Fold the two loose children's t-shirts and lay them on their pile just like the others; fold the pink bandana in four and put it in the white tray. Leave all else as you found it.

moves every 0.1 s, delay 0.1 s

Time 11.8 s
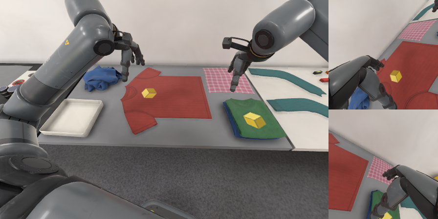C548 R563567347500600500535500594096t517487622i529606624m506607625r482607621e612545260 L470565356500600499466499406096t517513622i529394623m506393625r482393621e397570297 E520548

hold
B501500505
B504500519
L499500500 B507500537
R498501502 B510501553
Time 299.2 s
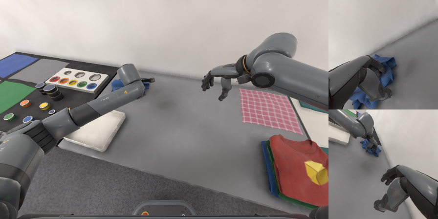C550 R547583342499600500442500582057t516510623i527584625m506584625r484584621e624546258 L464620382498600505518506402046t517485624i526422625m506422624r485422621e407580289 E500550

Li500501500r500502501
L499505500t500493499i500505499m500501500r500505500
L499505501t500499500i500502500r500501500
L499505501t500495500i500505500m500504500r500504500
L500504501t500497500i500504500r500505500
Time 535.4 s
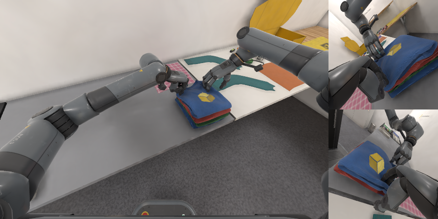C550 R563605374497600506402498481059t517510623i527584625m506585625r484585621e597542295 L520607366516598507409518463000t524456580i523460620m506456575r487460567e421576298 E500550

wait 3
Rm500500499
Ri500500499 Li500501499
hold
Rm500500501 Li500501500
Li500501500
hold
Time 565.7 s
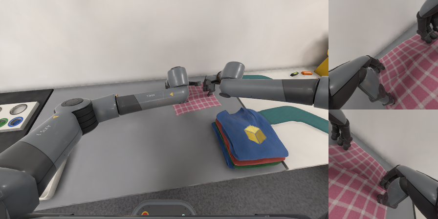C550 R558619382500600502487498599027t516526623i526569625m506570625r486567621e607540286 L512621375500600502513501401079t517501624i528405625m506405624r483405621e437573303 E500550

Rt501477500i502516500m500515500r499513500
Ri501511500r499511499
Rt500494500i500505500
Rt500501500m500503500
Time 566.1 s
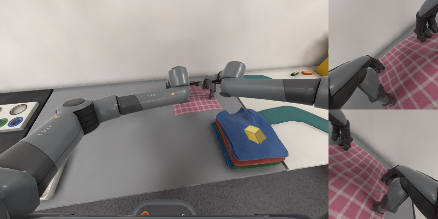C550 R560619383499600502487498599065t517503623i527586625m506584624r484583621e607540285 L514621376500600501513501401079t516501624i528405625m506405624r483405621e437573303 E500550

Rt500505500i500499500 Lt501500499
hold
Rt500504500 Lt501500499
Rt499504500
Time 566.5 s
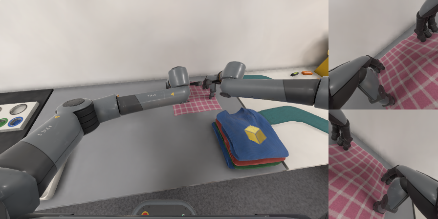C550 R560619383500600502487498599063t517506623i527585625m506586624r484585621e607541285 L514621376500600501513501401079t516501623i528405625m506405624r483405621e438573303 E500550

Rt499502501i500501500m500502501r500502500 Lt501501500m500499500
R498501500 L497501500t500501501
R495501500 L494501500
R490502499 L490502499
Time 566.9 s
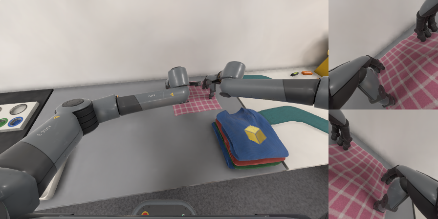C550 R559619383500600502487498599062t516508624i527586625m506588625r484586621e607541285 L513621376500600502513502401081t517502623i528405625m506404624r483405621e437573303 E500550

R486502498t501500500 L486503499
R482502496 L481503498
R479502496t502499500m500499500 L479503497
R478502496m500499499 L477503497t499499500
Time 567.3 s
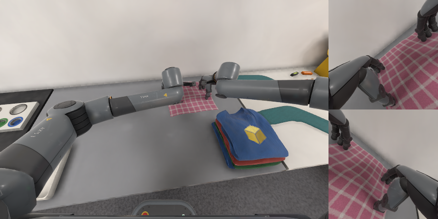C550 R553619381500600502487498599063t516508624i527586625m506588625r484587621e606541287 L506621375500600501513501401082t517503624i528405625m506404624r483405621e432574302 E500550

R478502495 L477503497
R477502494t501500499 L477503497m500501501
R478501494 L477503496t499498500
R478501495 L477503496
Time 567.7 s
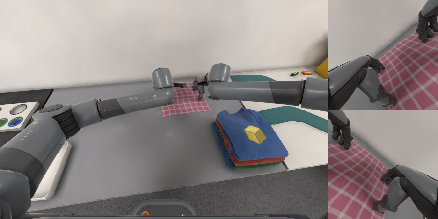C550 R544619379500600501487499599063t517507623i527586625m506587624r484587621e604543289 L497621373500600502513501401081t517503624i528405625m506404625r483405621e423575300 E500550

R478501495 L477503496
R479501494 L478503496
R479502493 L478503495
R480502493t500500501i500501500 L478503493
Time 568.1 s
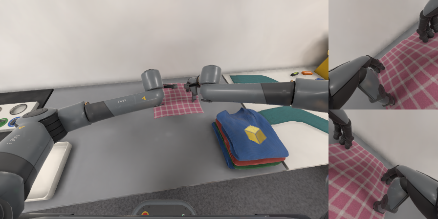C550 R535620376500600501487499599063t517507623i527586625m506587624r484587621e601544291 L488621371500600502513502401080t517501624i528405625m506405625r483405621e415575296 E500550

R479502492 L478503492
R479502491t500500501 L478503492m500500499
R479502491 L479503492
R480502491 L479503491t500501500
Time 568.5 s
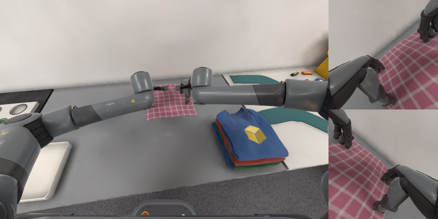C550 R526619373500600501487499599064t516507624i527587625m506587624r484587621e599546294 L479621368500600502513502401080t517501624i528405625m506405625r483405621e407575291 E500550

R480502490 L479503491
R482502491 L482503492
R486502493 L485502493
R489502494 L488502494m500500501
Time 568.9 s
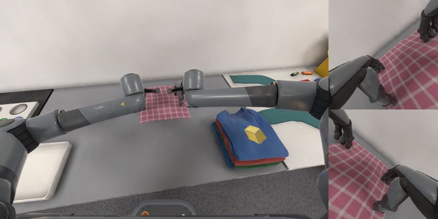C550 R518619369500600501487499599064t516507624i527587625m506587624r484587621e596548296 L471621364500600501513501401081t517503624i528405625m506405624r483405621e400575286 E500550

R492502495 L492503496t499499500
L496503498
L498503499
R500502500t501501499
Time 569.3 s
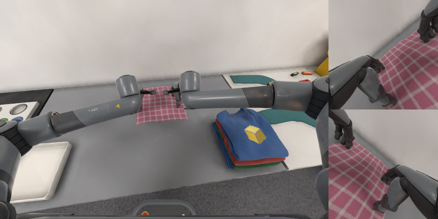C550 R515619367500600501487499599064t516507624i527587625m506587624r484587621e594548297 L468621363500600502513501401081t517502623i528405625m506404625r483405621e397574284 E500550

hold
Lm500501500
R500498501 L499500500m500502500
R500495501i500499500 L499496500t500499500
R500490501 L499491501
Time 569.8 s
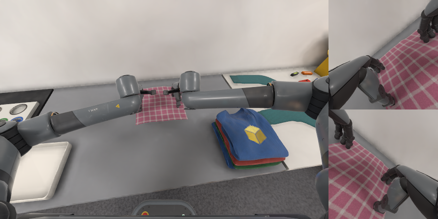C550 R515619367500600501487499599063t517507623i527587625m506587624r484587621e594548297 L468621363500600501513501401080t516502623i528405625m506404625r483405621e397574284 E500550

R500486501t500500501m500499501r500499500 L500486501t500498500i500502500m500502500r500501500
R500485502 L500486501t500495501m500501500r501506500
R500487503t500501500i500498500m500498500r500498500 L500487503t500498500m500501500r500501500
R500491507t500505500m500499500 L500490508t500497500i500502500m500501500r500503500
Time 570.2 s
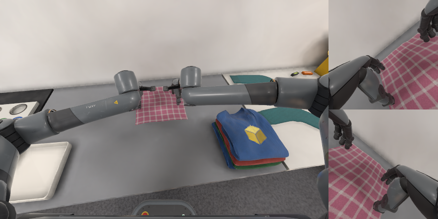C550 R515614368500600501487499599063t517507624i527586625m506586625r484586621e595546297 L468616363500600501513501401076t516500624i528407625m506406625r483407621e396572284 E500550

R499493513t500501500m500498500r500498500 L500493513t501487501i499507501m500504500r500503500
R499494519t500504500i500497500m500498500 L499495517499500500500t500498500i500504500
R499495522t500511500i499493500m500496500r500497500e489495507 L498495520t500498500i500504500m500505500r500504500
R498497522t500501500i500499500m500499500 L499497521t500501499i500502499m500505500r500504500
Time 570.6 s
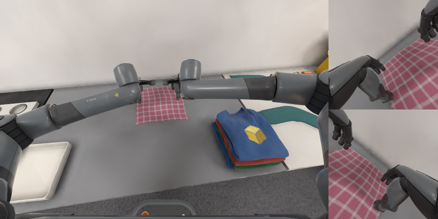C550 R515611373500600501487499599058t517510624i527584625m506584625r484584621e593545298 L467613368500600500513500401064t517491625i527412625m506409625r484411621e398571287 E500550

R499499521t500507500i500496500m500496500 L499499520i500504500m500505500r500504500
R499502519500500500500t499496500i500501500m500499500 L499502518500499500500t500498500i500504500m500505500r500504500
R499503518 L498503517t500496500i500505500m500505500r500504500
R499505515 L498505514500500500500t500495500i500503500m500501500
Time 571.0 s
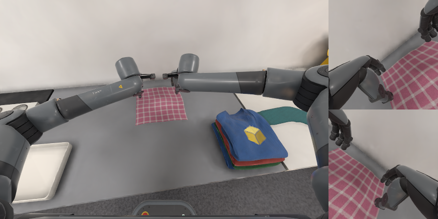C550 R514611382500600501487499599048t517516624i527580625m506581625r484582621e587545301 L467613377500600500513500401060t517492624i527415625m506415625r484415621e403570290 E500550

R499506512t500498500 L499506511t501485498i499508499m500504499r500502500
R499506509 L499506507t500498500i500501500m500501500
R500504506 L500504505
R500502503 L500502503
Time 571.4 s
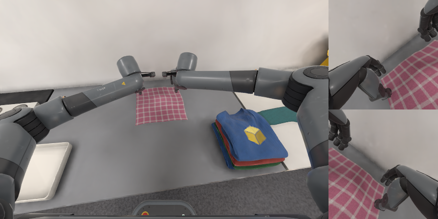C550 R514614388500600501487499599052t517513624i527581625m506581625r484582621e583547303 L466616382500600500513500401045t518482623i526422624m506419624r484418621e405571292 E500550

hold
hold
hold
R500502500 L499502500
R499506501 L499507501
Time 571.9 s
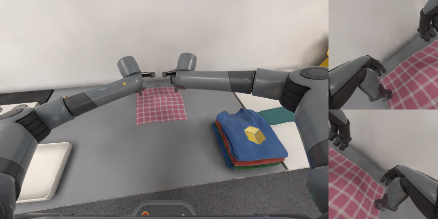C550 R514614389500600501487499599052t517513624i527581625m506581625r484582621e583548303 L466616383500600500513500401051t517487624i527419625m506418625r484418621e406571292 E500550

R498510501 L500510501
R499511501 L500511501
R499511501 L500511501
R498510501 L500511501
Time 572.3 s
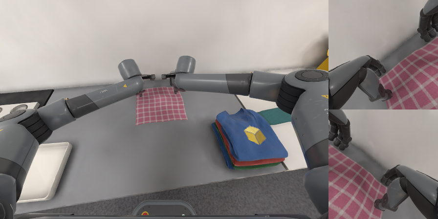C550 R514618389500600501487499599052t517513624i527581625m506581625r484582621e582550303 L466620383500600500513500401051t517487624i527419625m506418625r484418621e407573292 E500550

R498509501 L500509501
R499507501 L500508501
R500507500
L499507500
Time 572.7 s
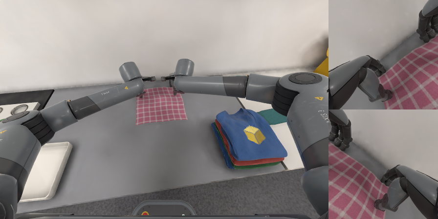C550 R513621390500600501487499599052t516512624i527581625m506581625r484582621e580552305 L466622384500600500513500401052t516488624i527419625m506419625r484418621e407574293 E500550

Rt501500500 L499507500
R500506500 Lm500501500
Rt501503500i500498500m500499500r500495500 Lt501497500i500502500r500504500
Rt501512499i500494499m500496499r501493500 L499506501t501488499i499507500m500504500r501506500
Rt502520497i499489499m500494499 Lt502478497i499512499m500506499
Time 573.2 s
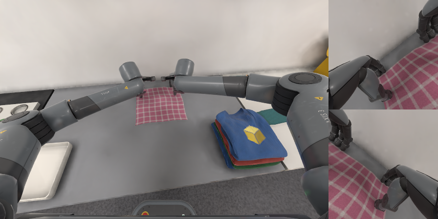C550 R513620390500600501487499599052t516512623i527581625m506581625r484581621e580552304 L466622384500600500513500401052t516488624i527419625m506419625r484419621e407574293 E500550

Rt502522496i499489498m500493499r500496500 Lt502476496i499512498m500508499r500505500
Rt502516497i499491499m500494500r500496500 Li499510498m500508499r501506500
Rt500505500m500495500r501494500 Lt500496500m500506500r501508500
Rt500499501i500497500 Lt499502501i500502500r500505500
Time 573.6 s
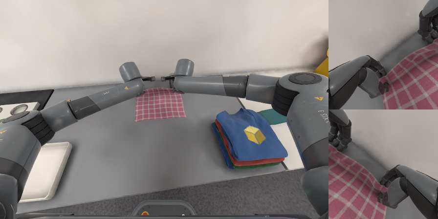C550 R513621390499600501487499599022t518533620i526570623m506574623r485574621e580552304 L466622384500600501513500401020t518465620i526431623m506426623r485426621e407574292 E500550

R501504499499500499500t499493502i500502501m500500501r500499500 Lt499509502i500497501m500500501r500500499
Rt499487502i501506501m500503501r500504500 Lt499514503i501492502m500497501r500495500
Rt499486502i501508501m500504501r499506500 L500505499t499516502i501491501m500496501r499494500
Rt499487502i501508501m500505501 Lt499515502i501491501m500495501
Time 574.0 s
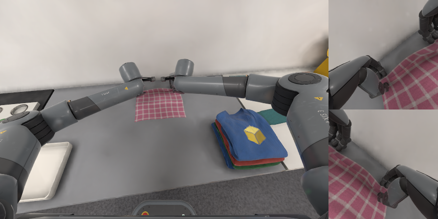C550 R513621390500600501487499599024t517529622i526568624m506572624r485571621e580552304 L466622384500600501513501401022t518469622i525432624m506429624r485429621e407574292 E500550

Rt500488502i501506501m500504501 Lt499514502i501494501m500498501
R500506500t500490502 Lt499513502i500496501m500498501r500499500
Rt500491501i500501500m500500501 Lt499512501m500499500
Rt500499500m500499500r500497500 Lt500504501i500503500m500501500r500501500
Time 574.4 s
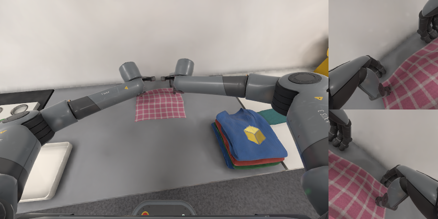C550 R513620390500600501487499599041t517519623i526577625m506576625r485576621e580552304 L466622384500600500513500401039t517480623i526423625m506425625r485425621e407574293 E500550

Rt501509499i500495499m500498499r500495500 Lt500497500r500505500
R501506500t501519497i499491499m500495499 L499506499t501488498i499506499m500504499
Rt503528493i499486497m500493498 Lt502481496i499509498m500505498
Rt503530491i499485497m500491498r500498500 L499506501t503474493i499513497m500507498r500502500
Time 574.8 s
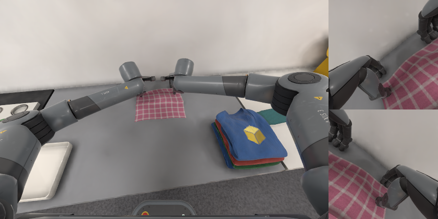C550 R513621390500600500487500599034t517523623i526573624m506574624r485572621e580552305 L466622384500600500513500401038t516480624i526425625m506426625r485428621e407574293 E500550

Rt502517494m500492498r500496500 Lm500506499r500502500
Rt500501501i500497500m500496500r500495500 Lt499513503i500498501m500498501r500498500
R500504498t499493504i500500501r501494500 Li501492503m500496502r500498500
R500500501500500500500t499494503i500499501m500499501r500495500 L500500501500500500500i501490503m500495502
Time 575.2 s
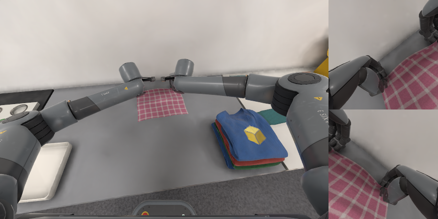C550 R513621390500600501487499599001t519546617i525562622m506565622r486568621e580552304 L466622384500600500513500401008t519459619i525436622m506432623r485430621e407574292 E500550

Rt499498502i500499501m500498501r500496500 Lt499513503i501492502
Rt500501500i500498500m500497500r500497500 Lt499509501
Rt500503500i500498500r500497500 Lt499508501i500500499
Ri500498500m500497500r500497500 Li500503499m500501500
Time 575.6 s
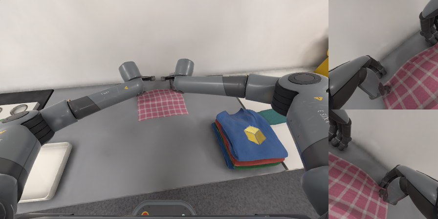C550 R513621390500600501487499599004t518541620i525560623m506564623r486562621e580552304 L466622384500600501513501401033t517476623i526425626m506428625r485428621e407574292 E500550

R500501500t500499501i500500501m500499501 Lt500505501
Rt500497502r500498500
Rt499496502i500501501r500498500
Rt499496501r500498500
Rt499497501m500499500r500498500
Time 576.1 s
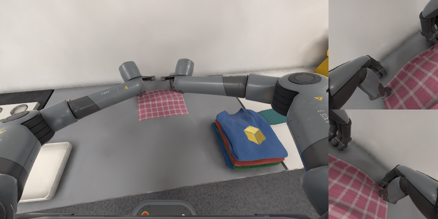C550 R513621390500600501487499599004t517540622i525559624m506562624r486558621e580552304 L466622384500600500513500401036t516481624i526428625m506429625r485428621e407574292 E500550

Rt501506498i500496499m500496499r500498500 L500502499t501498500i500501500m500501500r500504500
Rt502518492i499490496m500493497 L500501499t501492498i500504499m500502499r501506500
Rt504528485i499484493m500491496 L500498499t501498500i500501500m500499500r500499500
R500502500t504527486i499485494m500492497 L500495499i500499500r500496500
L500494498t500503501i500497501
